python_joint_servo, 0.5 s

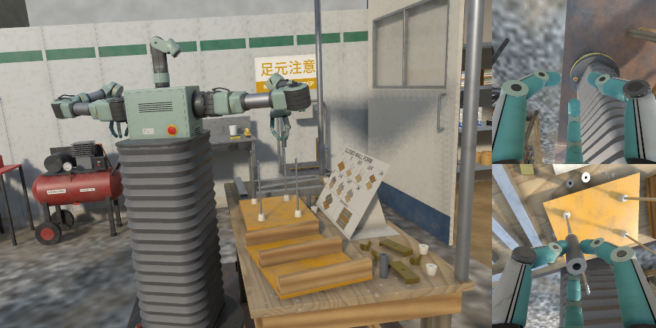R joints 88 110 -73 139 -132 136 5, 171 -483 294, -10 -10 -99, -89 45 4, 16, tips 0 -16 146, 15 8 146, -14 8 146. L joints 100 81 -84 120 -127 130 -41, 350 422 314, 0 0 -100, 82 -57 0, 41, tips 0 28 146, 25 -14 147, -25 -14 147. Torso joints 426. Base. Camera -1491 -684 537, 95 22 -21, 21 -98 -7
right.servo_j([1.543, 1.926, -1.277, 2.424, -2.296, 2.382, 0.079])
right.gripper.move(0.016)
right.move_thumb(0.000, -0.016, 0.146)
right.move_index(0.015, 0.008, 0.146)
right.move_middle(-0.014, 0.008, 0.146)
left.servo_j([1.744, 1.419, -1.458, 2.098, -2.218, 2.265, -0.720])
left.gripper.move(0.041)
left.move_thumb(0.000, 0.028, 0.146)
left.move_index(0.025, -0.014, 0.147)
left.move_middle(-0.025, -0.014, 0.147)
torso.move(0.426)
base.move(0.000, 0.000, 0.000)

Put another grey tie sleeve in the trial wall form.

right.servo_j([1.562, 1.940, -1.339, 2.440, -2.294, 2.315, 0.114])
right.gripper.move(0.001)
right.move_thumb(0.000, -0.006, 0.142)
right.move_index(0.004, 0.001, 0.140)
right.move_middle(-0.003, 0.000, 0.140)
